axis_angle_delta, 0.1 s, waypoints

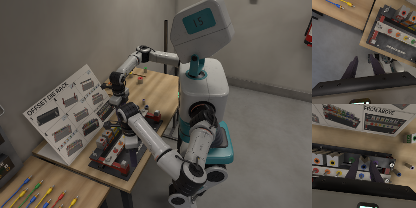R 455 -29 94, 0 0 -100, -35 -94 0, 38. L 336 335 192, 0 0 -100, 18 -98 0, 47. Base. Camera 198 962 1004, 5 -77 -63, -100 -5 -1

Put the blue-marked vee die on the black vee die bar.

right position: 0.0 0.0 -0.2; rotation: 0.40 -0.91 0.04 0.4; gripper: 4.7
left position: 0.0 0.0 0.0; rotation: 0.74 0.62 -0.24 0.2
base: 0.0 0.0 0.0
